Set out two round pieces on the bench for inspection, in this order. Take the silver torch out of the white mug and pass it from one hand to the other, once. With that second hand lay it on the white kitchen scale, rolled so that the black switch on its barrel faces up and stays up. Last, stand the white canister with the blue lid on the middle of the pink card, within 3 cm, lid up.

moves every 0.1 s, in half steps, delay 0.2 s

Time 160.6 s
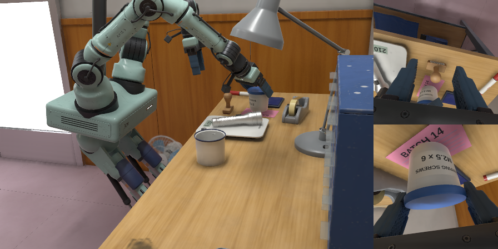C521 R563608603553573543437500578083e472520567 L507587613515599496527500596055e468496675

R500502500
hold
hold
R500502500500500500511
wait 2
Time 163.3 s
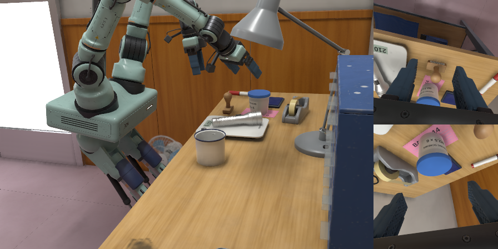C521 R549586592553573543437500578094e453505563 L507587613515599496527500596055e468496675

hold
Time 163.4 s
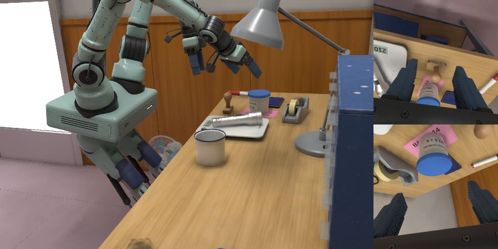C521 R549586592553573543437500578094e453505563 L507587613515599496527500596055e468496675

done
